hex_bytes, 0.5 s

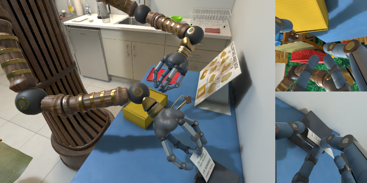R 181 483 271, 67 47 -57, -65 0 -76, 95, tips 0 -57 179, 10 0 176, 0 57 179, -6 0 174. L 94 430 574, -56 71 -43, 83 50 -25, 20, tips 0 20 179, 85 0 179, 0 -20 179, -20 0 179. Base. Camera 1408, -2 62 78, 100 3 0

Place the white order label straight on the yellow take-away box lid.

9DA7083978217FC7F4838800800800800800800800800800800800800800800800800800800E5D800800800800800800800800800800800800800800800
